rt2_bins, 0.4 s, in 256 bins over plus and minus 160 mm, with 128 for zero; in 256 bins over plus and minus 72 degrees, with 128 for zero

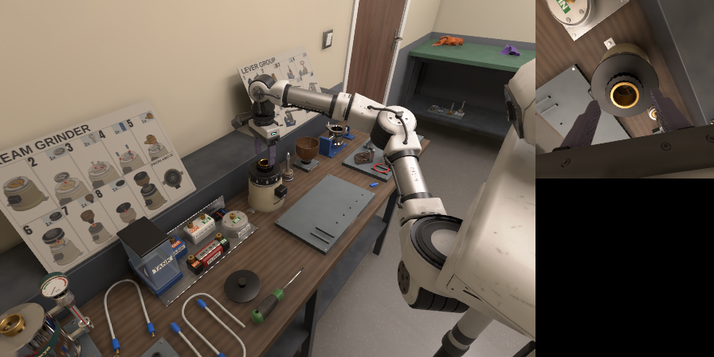R 797 -163 174, -1 1 -100, 95 -31 -1, 68. Base. Camera 262 440 697, 52 -60 -61, -76 -64 -2

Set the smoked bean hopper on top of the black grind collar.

0 128 128 133 128 128 128 96 128 128 128
